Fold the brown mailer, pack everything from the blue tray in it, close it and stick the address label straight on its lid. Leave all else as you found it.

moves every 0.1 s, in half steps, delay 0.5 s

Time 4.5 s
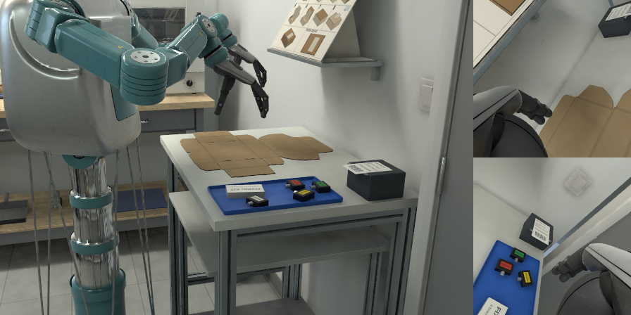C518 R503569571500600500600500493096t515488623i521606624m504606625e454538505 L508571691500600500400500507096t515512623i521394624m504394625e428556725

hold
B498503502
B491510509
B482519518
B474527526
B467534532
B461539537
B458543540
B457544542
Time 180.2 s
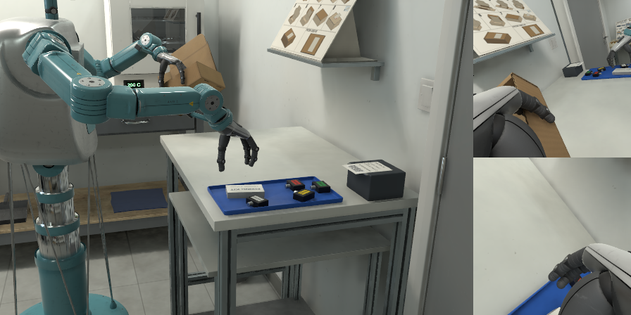C518 R501609584500600500580500560077t515501624i521592626m504593626e417557539 L440579732505588452410525535081t515501624i521406625m504406625e354578777

L532506443500524498500
L532506443500524498500
L533508445500522500500m500500499
L531508447500522500500
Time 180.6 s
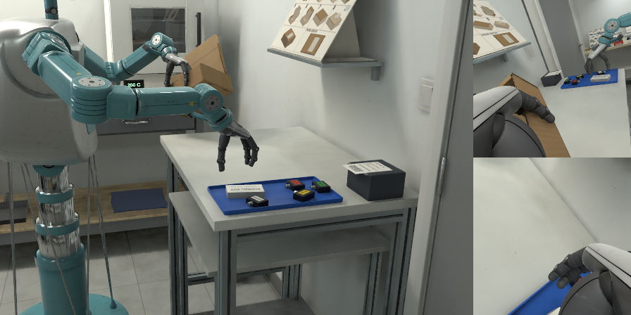C518 R501609584500600500580500560077t515501624i521592626m504593626e417557539 L446579719497588452418525551081t515501624i521406625m504405625e369580772

L530510451502520498500m500499499
L530510453502520498500
L528510456500518498500
L527510460500516498500
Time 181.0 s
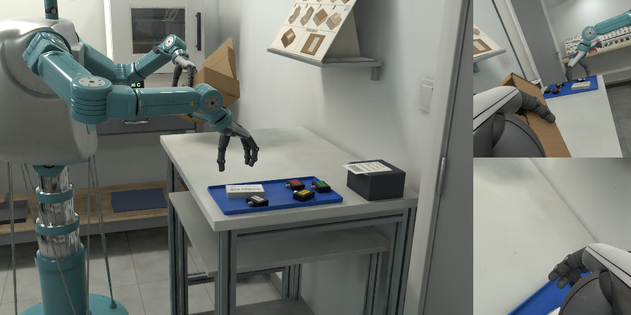C518 R501609584500600500580500560077t515501624i521592626m504593626e417557539 L452580706488588453429525566080t515501624i521406625m505406626e383580764

L523510464500514500500i499500500
L520508469500514500500
L518508471500512498500
L517508475502508498500
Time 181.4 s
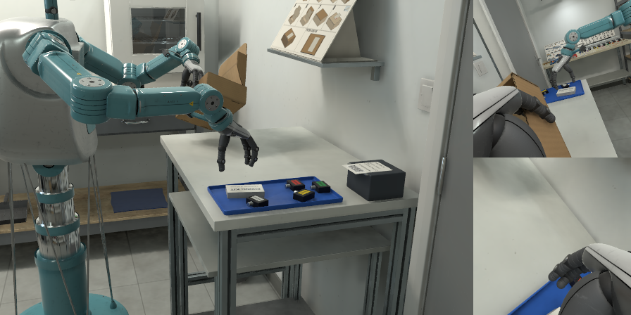C518 R501609584500600500580500560077t515501624i521592626m504593626e417557539 L458582696480588456440525576080t515501624i521406625m504406625e394578754

L512508482502506500500
L508504487500506498500
L507504491500504498500
hold
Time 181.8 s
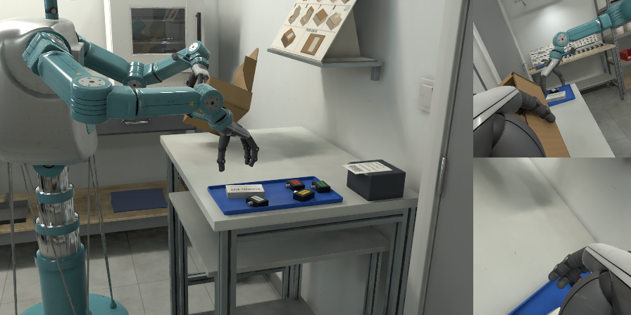C518 R501609584500600500580500560077t515501624i521592626m504593626e417557539 L463585688475587458449525583081t515501624i521406625m504405625e402575746

hold
hold
hold
hold
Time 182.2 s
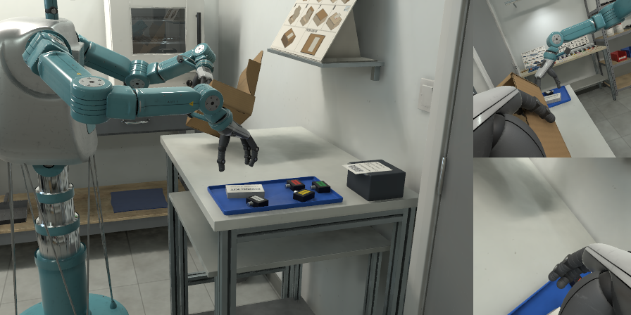C518 R501609584500600500580500560077t515501624i521592626m504593626e417557539 L466586683473588460454525585081t515501624i521406625m504405625e405573741

L498498500
hold
L500498500m500500501
hold
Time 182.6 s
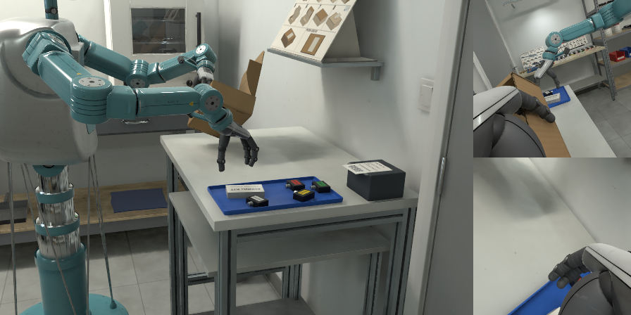C518 R501609584500600500580500560077t515501624i521592626m504593626e417557539 L466587683473588460455525586081t515501624i521406625m504405625e406573741

hold
hold
L502500500502500500500
L504504499504500499500m501500499
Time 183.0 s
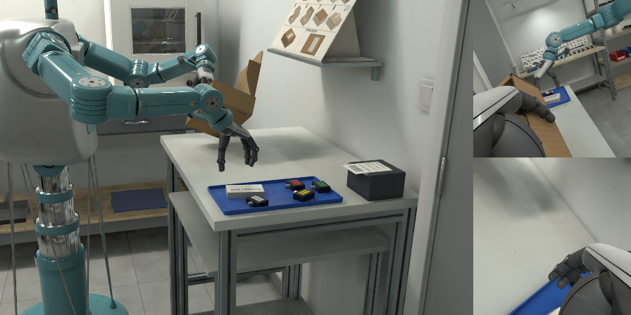C518 R501609584500600500580500560077t515501624i521592626m504593626e417557539 L466586683473588460455525586081t515501624i521406625m504405625e406573741

L508508497506500497500
L509510495510500497500i498501500
L513514492514500496500
L513520490516500496500
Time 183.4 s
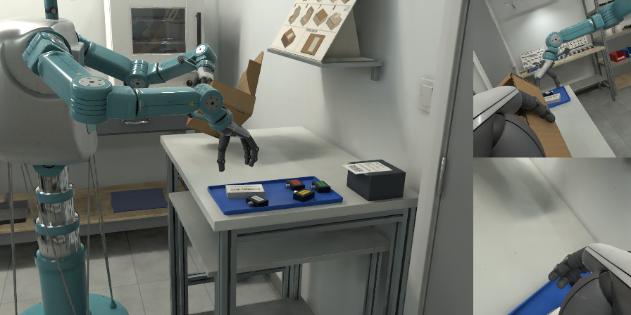C518 R501609584500600500580500560077t515501624i521592626m504593626e417557539 L466586683473588460455525586081t515501624i521406625m504406626e406573741

L512524486517500494500
L512526484519500493500i500501500
L510528482521500493500
L505530479523502493500
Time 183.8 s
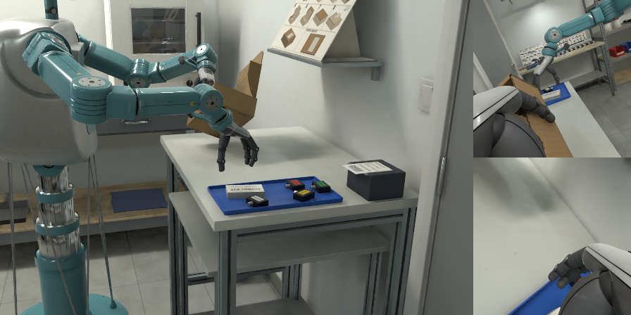C518 R501609584500600500580500560077t515501624i521592626m504593626e417557539 L468588682474590465455521587080t515501624i521406625m504406625e408571739

L501532476525502492500
L498534474525500492500
L494536475525500492500
L492538475525502492500i500499500
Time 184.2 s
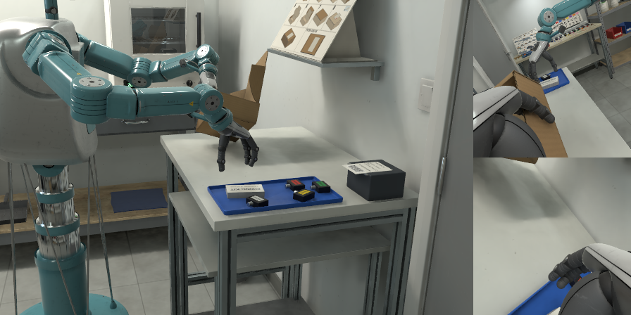C518 R501609584500600500580500560077t515501624i521592626m504593626e417557539 L470593680477594476456512589080t515501624i520406625m504406625e409570737

L493538477525502492500
L493536479523502493500
L494534483521502493500
L494534485519500493500
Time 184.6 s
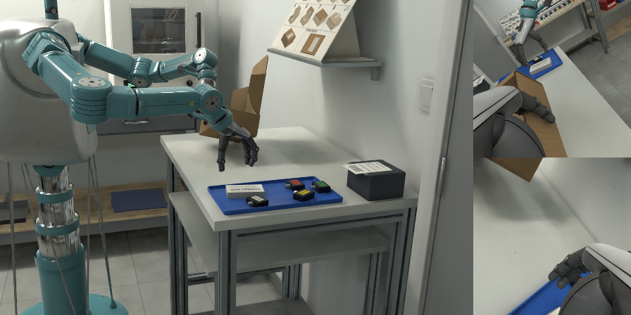C518 R501609584500600500580500560077t515501624i521592626m504593626e417557539 L471600676482598493457498590080t515501624i521407625m504406625e410570733

L494530487520500495500
L494528489518500496500
L497522492514502496500i499499500
L497518494510502497500
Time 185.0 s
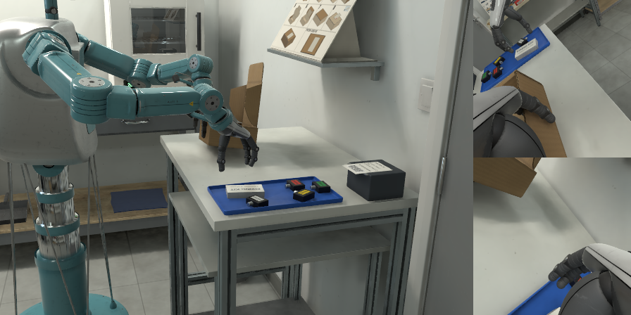C518 R501609584500600500580500560077t515501624i521592626m504593626e417557539 L470608672487598512458484589080t515501624i521406625m504406625e411570729

L499512496506500497500
L500506498504500497500m501500501
L500504500502500500500
hold
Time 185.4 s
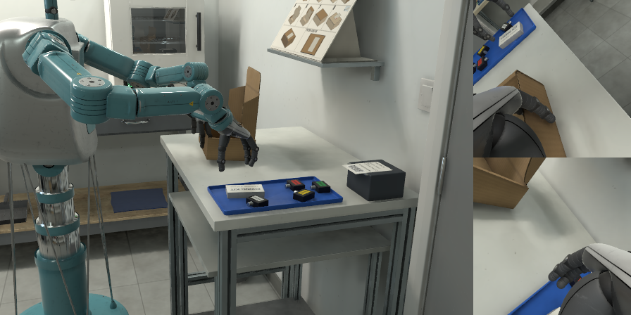C518 R501609584500600500580500560077t515501624i521592626m504593626e417557539 L469615669491596526457473586080t515501624i521406625m504405625e412571725

Lm500501500
Li500499500
R498500502500498500500
R488492514500490500500
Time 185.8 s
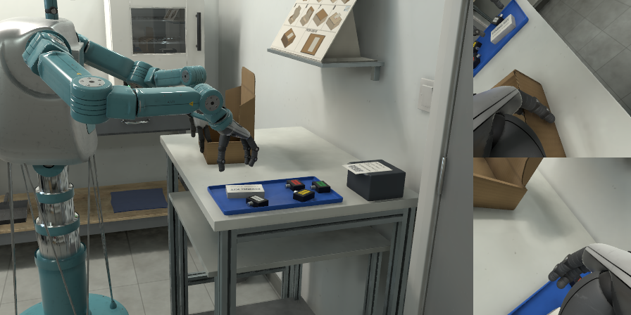C518 R501609584500600500580500560077t515501624i521592626m504593626e417557539 L468618669493595531457469585081t515501624i521406625m504405625e412572723

R476484530500480500500
R462474548500466500500
R450468561500456500500
R445464566500452500500 Li500501500
R447464570500452502500
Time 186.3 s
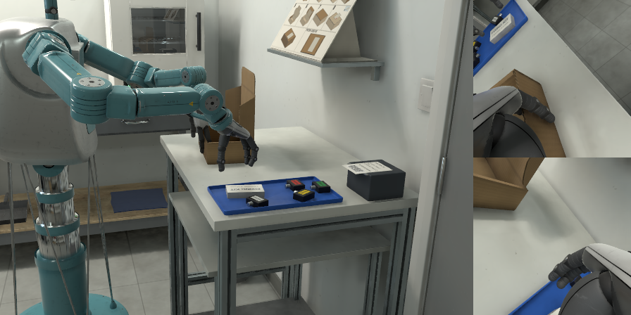C518 R499609586500600500578500563077t515501624i521592626m504593626e417557538 L468618669493595531457469585081t515501624i521405626m504405626e412572723

R464474576500452502500 Lm500501499
R481486583500452500500 L500500500
R496496589500452500500
R503504592500456502500
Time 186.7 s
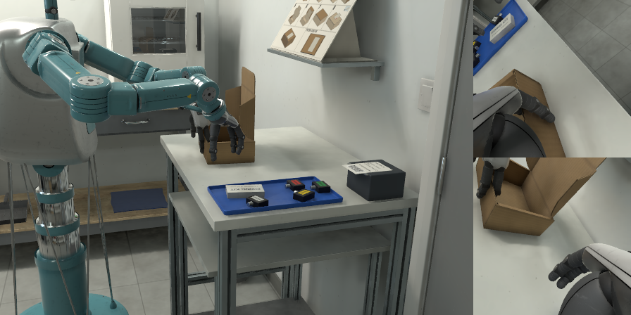C518 R491604596501600500560500580077t515501624i521592626m504593626e417556538 L468618669493595531457469585081t515501624i521405626m504405626e412572723

R502522587500468502500
R498536573500480500500
R496536543
R498528514e503506508 Lm500500501
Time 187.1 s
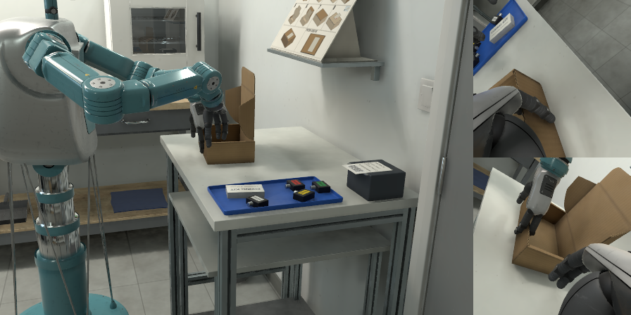C518 R485599613501600500528500596077t515501624i521592626m504593626e423558544 L468618669493595531457469585080t515501624i521406626m504406625e412572723

R500522500500500500500
R500514498
R500510500 Li500499499
L500500500
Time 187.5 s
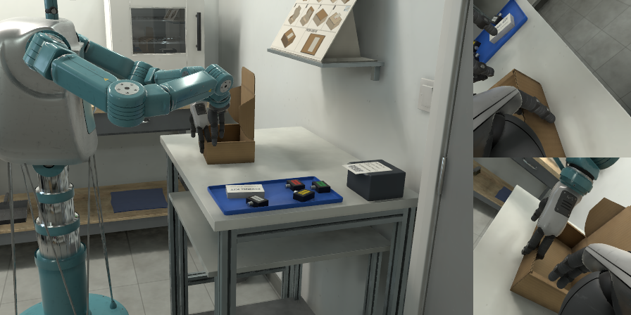C518 R485604630500600500507500600077t515501624i521592626m504593626e433563558 L468618669493595531457469585080t515501624i521406626m504406625e412572723

L500492500500504500500
R500508498498500500500 L502480500500506500500
L504468501500508500500i500500501
L504458501500510500500
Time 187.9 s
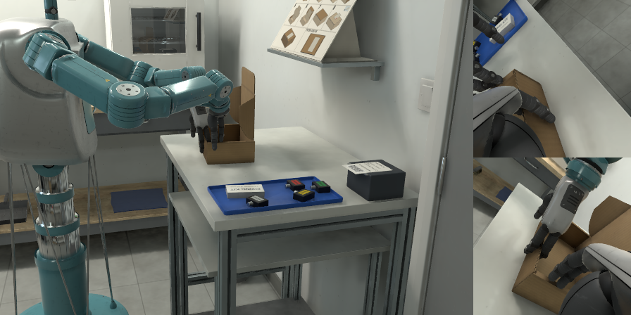C518 R485607630500600500507500600076t515501624i521592626m504593625e433564560 L468618669493595531457469585080t515501624i521406626m504406626e412572723

L504456501500512500500
L502454502500510500500i500501500
L502456500
L502456500
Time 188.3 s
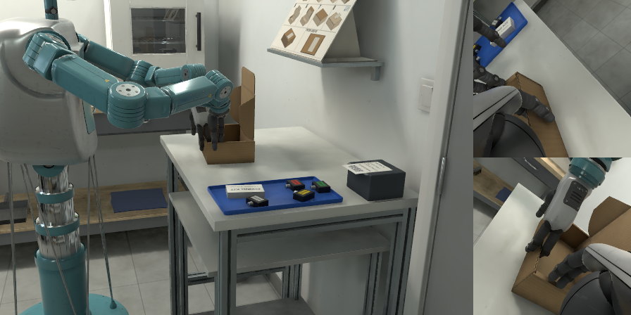C518 R485607630501600501506499600076t515501624i521592626m504592625e433564559 L468615669494595532459469586081t515501624i521405625m504405626e412571723

Rm499502501 L502464500
L500474502
L500488500
hold
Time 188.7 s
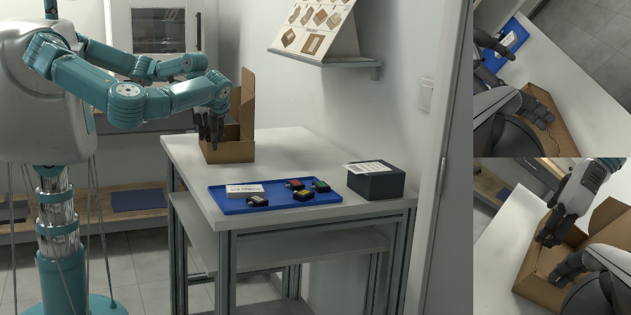C518 R485607630501600501506499600076t515501624i521592626m504592625e433564559 L469604669496595532466469589080t515501624i521406626m504406626e415565723

hold
hold
hold
hold
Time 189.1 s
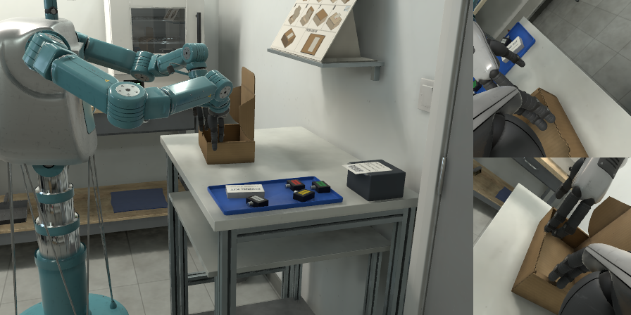C518 R485607630501600501506499600076t515501624i521592626m504592625e433564559 L469599669496595532466469589080t515501624i521406625m504406626e415563723

L502502502
hold
Rm499503501
Rm499503500 L502500500
hold
R500506500 L500500500498502500500
R500496500 L490506497493508493500
R500484498498502500500 L479512495488512486500
R503470490498508500500m500500501 L469524494481520476500e466548559
R505466477500518500500m501498500 L463536495475528469500
R509476462500530500500 L471556496475534465500
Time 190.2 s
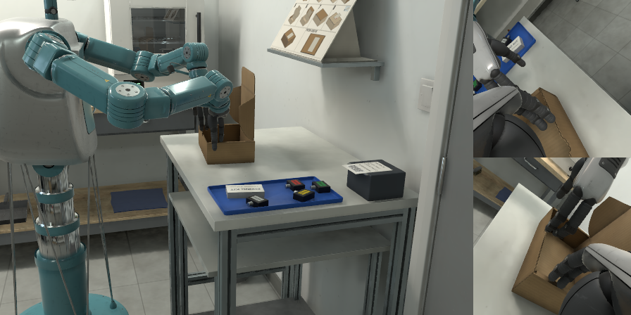C518 R485607630501600501506499600077t515501624i521592626m504593625e433564559 L469599669496595532466469589080t515501624i521406625m504406626e416562723

R513486450500540500500 L486570498479534467500
R514492443500544502500 L511576505487522478500
R514494441500542500500 L531568508495508491500
R519506431500538500500 L537542503498496498500
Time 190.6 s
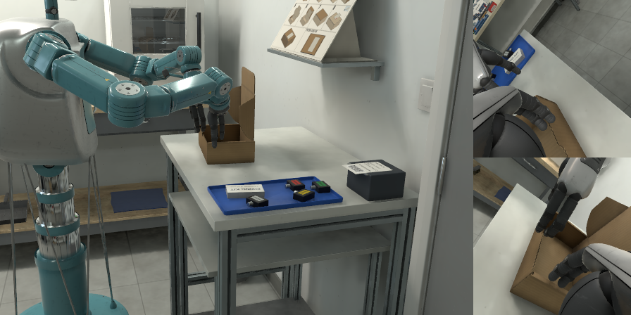C518 R485604629500600500509500600078t515501624i521592626m503595625e433563558 L466601668509597523471480594080t515501624i521406625m504406626e412569731

R525516416500534500500 L532516498500490500500
R526524410500532500500 L530502496500486500500
R526524410500532500500 L524494497500482500500
R526524410500532500500 L495474509497476505500
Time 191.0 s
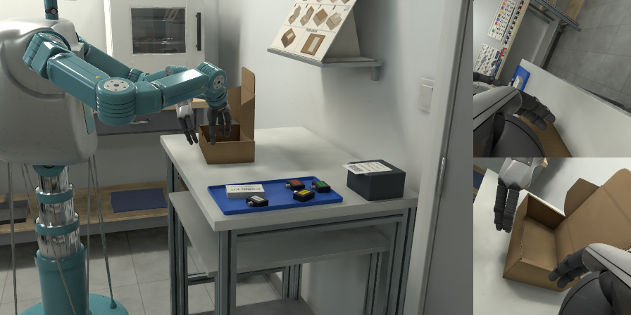C518 R488600618500600500539500592077t515501624i521592626m504593625e426559548 L465617667534594504491499600080t515501624i521406625m504406626e400582739

R526524410500532500500e474484475 L465452523489470512500
R524522410500532500500 L453442543484462518500
R523520416500530498500 L459440556483456521500
R515516447498518500500 L464440562481452523500
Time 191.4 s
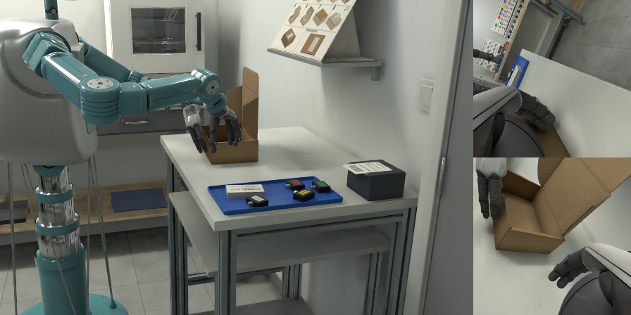C518 R492603603500600500558500581077t515501624i521592626m504593625e421558542 L471620667533594505485500599080t515501624i521406625m504406626e402582736

R505506481498506500500 L467442565481452523500
L469452579480458515500
L468466591479466507500
L467472597478470505500
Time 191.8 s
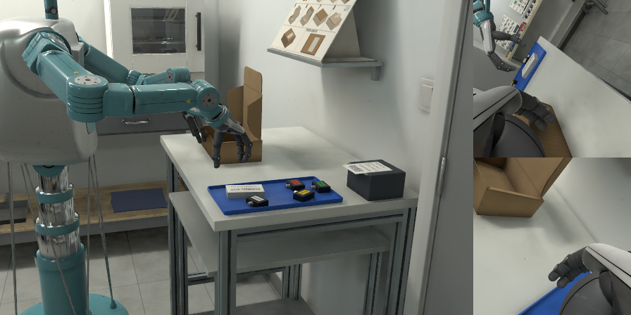C518 R497607583500600501576500565077t515501624i521592626m504593625e415555537 L466612672525597506463504593080t515501624i521406625m504406626e399582742

L469472597478470503500
L469472595478470501500
L469474597478470503500
L469474597478472503500
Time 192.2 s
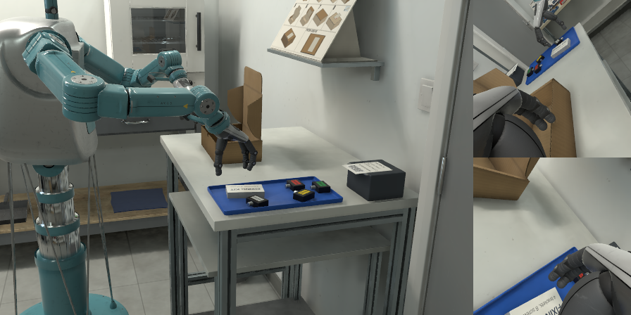C518 R499610576500600500581500558077t515501624i521592626m504593625e414555536 L458599689510599495431511572080t515501624i521406625m504406626e388583756

L469472597478472503500
L469472595478470503500
L469474595478470503500
L469474595478470501500e415466528
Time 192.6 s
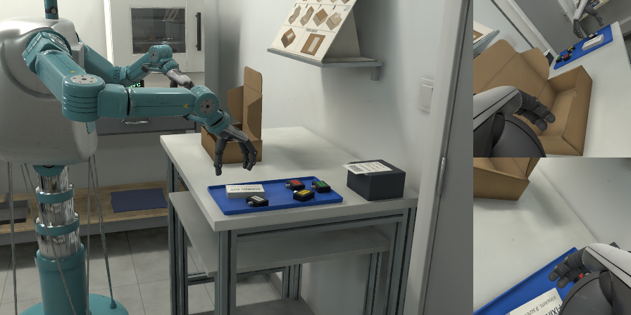C518 R499610576500600500581500559077t515501624i521592626m504593625e414555536 L452594706511598483419519555080t515501624i521406625m504406626e375582767

L471474593478470501500e420468519
L474478576482476502500
L481484555488484502500
L492494527494492501500
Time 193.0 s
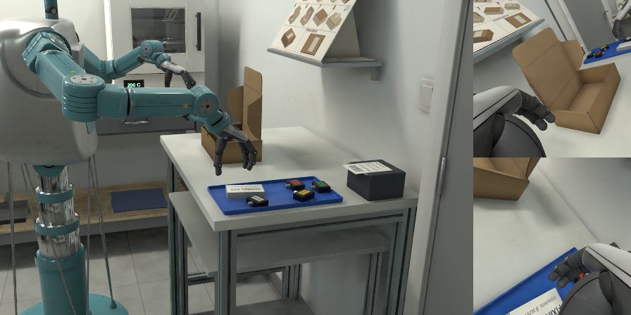C518 R499609576500600500581500559077t515501624i521592626m504593625e414555536 L446587727514594469409524532080t515501624i521406625m504406626e357577778

L497500508
hold
L500500500
hold
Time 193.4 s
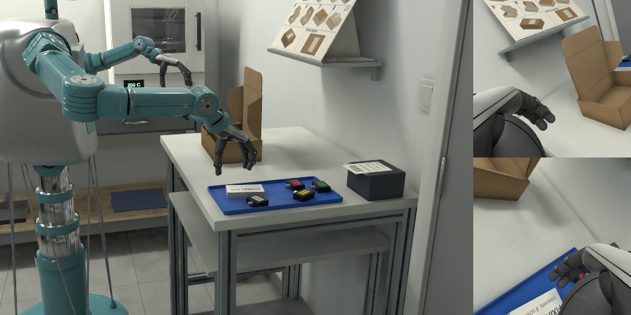C518 R499609576500600500581500559077t515501624i521592626m504593625e414555535 L440582746521589459404527509080t515501624i521406625m504406626e340570782

Re498514502
R502500502e495530507
Re495540511
Re496544515
Re494548517
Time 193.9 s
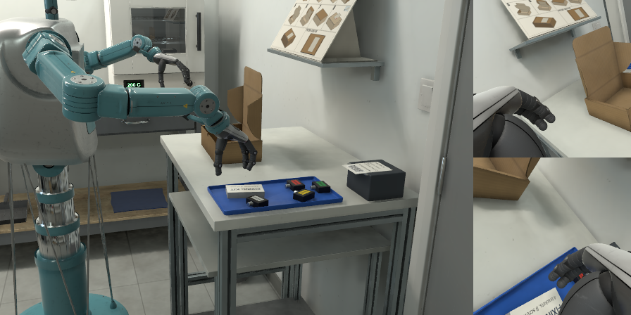C518 R499609576500600500581500559077t515501624i521592626m504593625e414555535 L439581749522588457404526504080t515501624i521406625m504406626e337569782

Re497550523
R500500500e498554529
Re498554533
Re501554538
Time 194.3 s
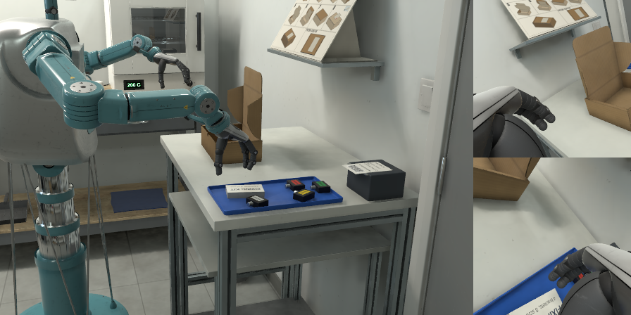C518 R499609577500600500581500559077t515501624i521592626m504593625e413563538 L439581749522588457404526505080t515501624i521406625m504406626e338569783

R500500500e504554546
Re507552553
Re510548557
Re513542561
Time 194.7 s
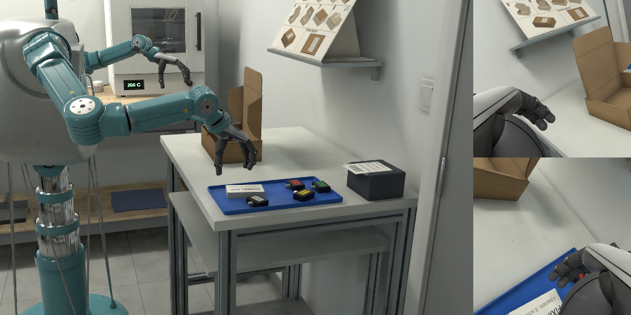C518 R499609577500600500581500559077t515501624i521592626m504593625e413571542 L439581749522588457404526505080t515501624i521406625m504406626e338569783

Re515536565
Re518530568
Re514520555
hold
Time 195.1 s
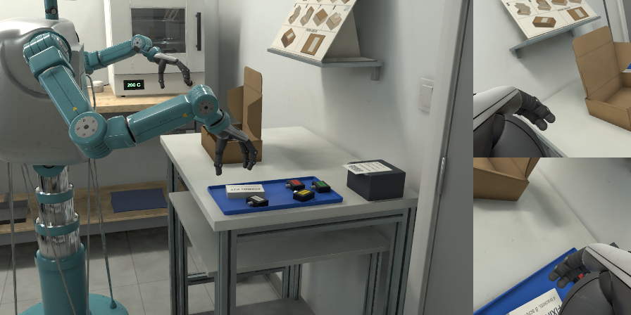C518 R499609576500600500581500559077t515501624i521592626m504593625e414583551 L439581749522588457404526505080t515501624i521406625m504406626e338569783

hold
hold
R500500500
hold
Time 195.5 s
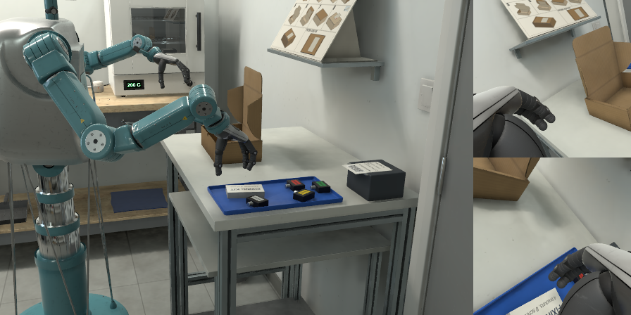C518 R499609576500600501581500559077t515501624i521592626m504593625e417591565 L439581749522588457404526505080t515501624i521406625m504406626e338569783

B503495502
B508485506
B514473511
B520462515
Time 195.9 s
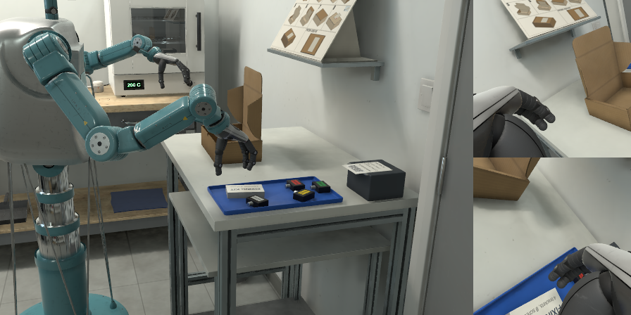C518 R499609576500600500581500559077t515501624i521592626m504593625e418592568 L439581749522588457404526505080t515501624i521406625m504406626e338569782

B524454519
B527449521
B528448521
B527450520
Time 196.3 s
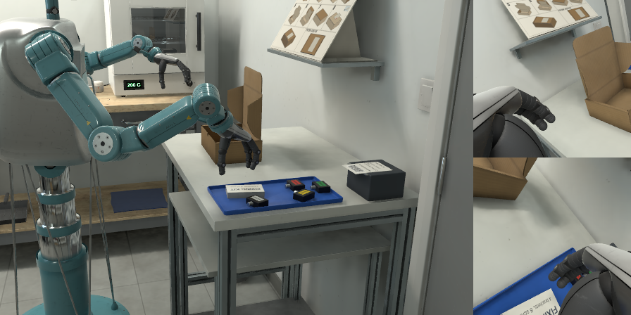C518 R503609575500600500580500560077t515501624i521592626m504593625e421592566 L440581747523588457404527503080t515501624i521406625m504406626e339569780

B524455519
B520462516
B514473511
B508485506
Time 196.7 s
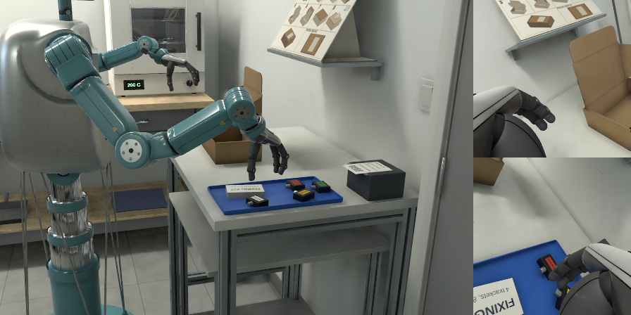C518 R523609567500600500577500564077t515501624i521592626m504593625e440592554 L451581734525588459404526498080t515501624i521406625m504406626e346569763

hold
hold
hold
hold
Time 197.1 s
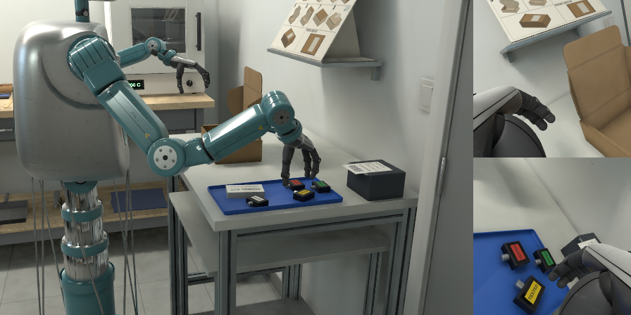C518 R543610560500600500573500568077t515501624i521592626m504593625e461591542 L461581723527588460404526492080t515501624i521406625m504406626e355569746

hold
hold
hold
R506500531500496500500
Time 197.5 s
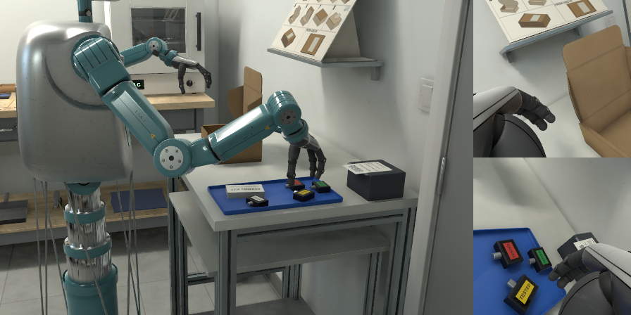C518 R544609560500600500573500569077t515501624i521592626m504593625e465592540 L461581723527588460404526492080t515501624i521406625m504406626e357569743

R514500557500492500500
R510500545
R504500516
hold
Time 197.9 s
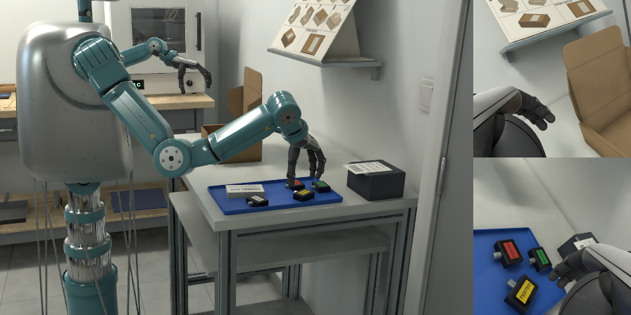C518 R544609560500600500573500569077t515501624i521592626m504593625e465592540 L462581723527588460404526492080t515501624i521406625m504406626e357569743

hold
R500526500t500503500i500498500m500497500
R500552502t500505500i500496500m500495500
R500558500m500495500
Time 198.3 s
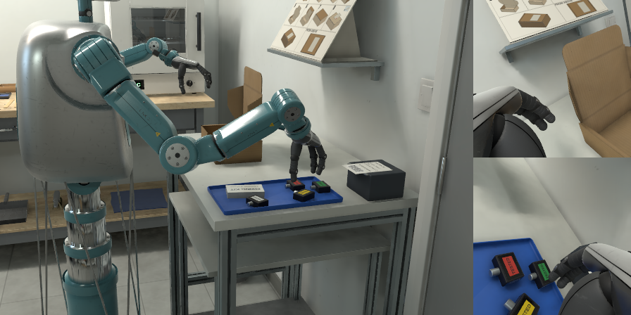C518 R547609568500600500570500571077t515501624i521592626m504593625e468591544 L462581723527588460404526492080t515501624i521406625m504406626e357569742

R500550500t500505500i500496500m500495500
R500538500t500504500i500496500m500495500
R500526500t500504500i500496500m500495500
Rt500504500i500496500m500495500
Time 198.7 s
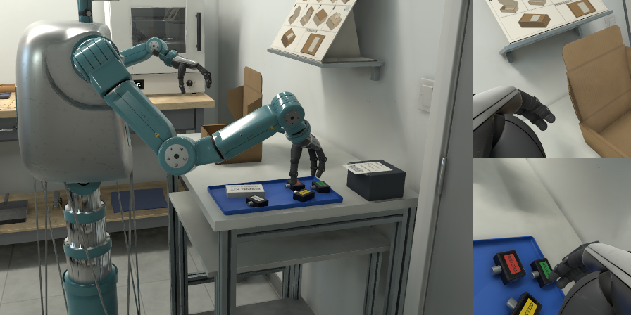C518 R546613568500600500570500571074t515502624i521591626m504592625e467591544 L462581723527588460404526492080t515501624i521406625m504406626e357569742

R498504500t500504500i500495500m500495500
Rt500504500m500495500
R500500500t500504500i500495500m500495500
Rt500504500i500495500m500495500
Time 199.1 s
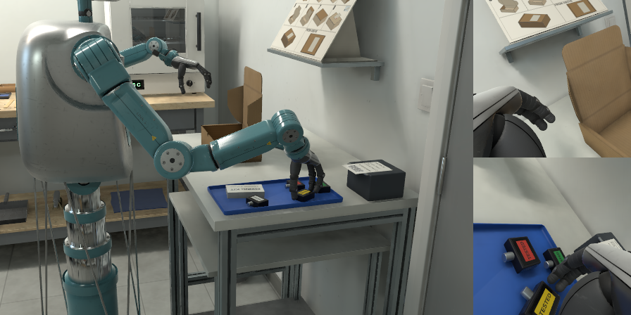C518 R547623568500600500570500571062t515508624i521586626m504585625e464594545 L462581723527588460404526492080t515501624i521406625m504406626e357569742

Rt500504500i500495500m500495500
Rt500504500i500495500m500495500
Rt500499500i500494500m500501500
Rt500506499i500497499m500498499
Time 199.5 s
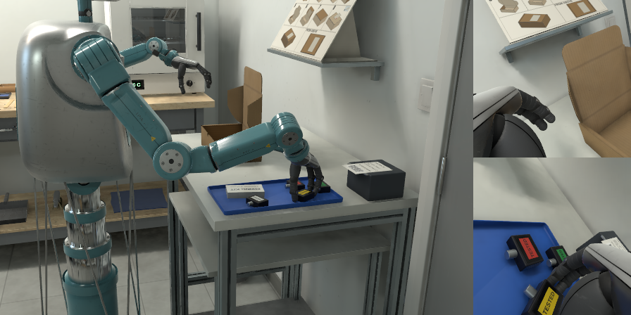C518 R546624568500600500570500571053t515512624i521581626m504580625e464595545 L462581723527588460404526492080t515501624i521406625m504406626e357569742

Rt501517497i499492498m500495498
Rt502527495i499486497m500491498
Rt502527495i499484497m500491498
R500496500t502527494i500482496m500490497
R500476500m500489497
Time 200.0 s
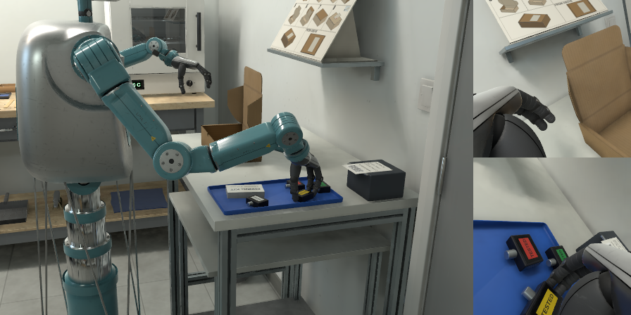C518 R546624568500600500570500571047t515513625i521576626m504576626e464595545 L462581723527588460404526492080t515501624i521406625m504406626e357569742

R498456502
R484442514500502500500
R468440531500504500500
R447456554500508500500e479524523
